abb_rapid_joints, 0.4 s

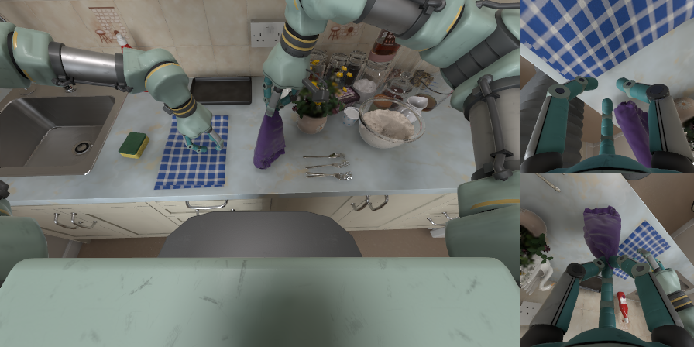R joints 95 25 -77 108 130 -110 20, 464 -31 1160, 9 21 -97, -18 97 19, 0, tips 0 -5 147, 8 5 147, -5 3 148. L joints 105 40 -118 115 -108 68 54, 465 151 1020, 8 -17 -98, 100 0 8, 33, tips 0 24 147, 21 -12 147, -21 -12 146. Torso joints 466. Base. Head 0 60. Camera 94 1 1484, 50 0 -87, 0 -100 0
T_ROB_R: MoveAbsJ [94.6,25.3,-76.9,108.4,130.3,-110.0,19.7], vmax, fine, tool0;
T_ROB_R: g_MoveTo 0.0;
T_ROB_R: Set_thumb [0.0,-5.1,147.3];
T_ROB_R: Set_index [7.8,5.4,147.4];
T_ROB_R: Set_middle [-5.2,2.7,148.0];
T_ROB_L: MoveAbsJ [104.6,39.5,-117.6,115.0,-107.7,68.3,53.9], vmax, fine, tool0;
T_ROB_L: g_MoveTo 32.6;
T_ROB_L: Set_thumb [0.0,23.9,146.5];
T_ROB_L: Set_index [21.1,-12.1,146.6];
T_ROB_L: Set_middle [-21.3,-12.4,146.3];
Set_torso [465.8];
Set_base [0.0,0.0,0.0];
Set_head [-0.1,59.9];

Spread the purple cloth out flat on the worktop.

T_ROB_R: g_MoveTo 55.6;
T_ROB_R: Set_thumb [0.0,29.5,119.8];
T_ROB_R: Set_index [-33.3,-18.6,104.7];
T_ROB_R: Set_middle [35.7,-20.2,103.2];
T_ROB_L: g_MoveTo 32.5;
T_ROB_L: Set_thumb [0.0,24.0,146.5];
T_ROB_L: Set_index [21.4,-11.8,146.6];
T_ROB_L: Set_middle [-21.3,-12.5,146.2];
Set_base [-0.1,0.0,0.0];
